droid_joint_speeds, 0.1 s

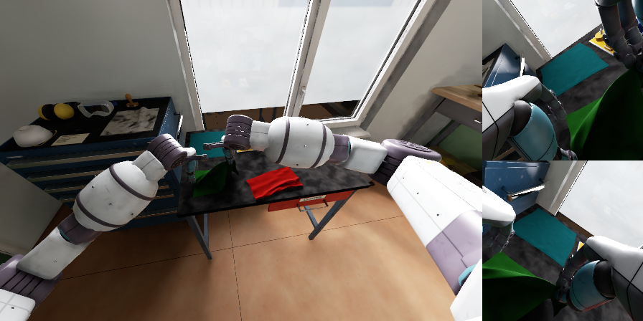R joints 90 39 -75 116 37 -86 73, 697 -52 931, -1 0 -100, 100 0 -1, 0, tips 22 58 151, 30 76 153, 6 70 154. L joints 64 36 -47 116 26 -89 52, 697 114 888, -1 0 -100, -100 1 1, 58, tips 21 -18 153, 30 -97 155, 6 -97 154. Torso joints 465. Base. Head -10 45. Camera 204 -14 1427, 70 -12 -71, -17 -99 0

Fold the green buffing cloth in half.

[0.00, 0.00, 0.00, 0.00, 0.00, 0.00, 0.00, 1.00, 0.000, 0.000, 0.000, 0.000, 0.000, 0.000, 0.000, 0.000, 0.000, -0.06, -0.01, -0.03, -0.04, -0.07, 0.08, 0.01, 0.51, 0.000, 0.000, 0.000, 0.000, 0.000, 0.000, 0.000, 0.000, 0.000, 0.000, 0.000, 0.000, 0.00, 0.00, 0.00]
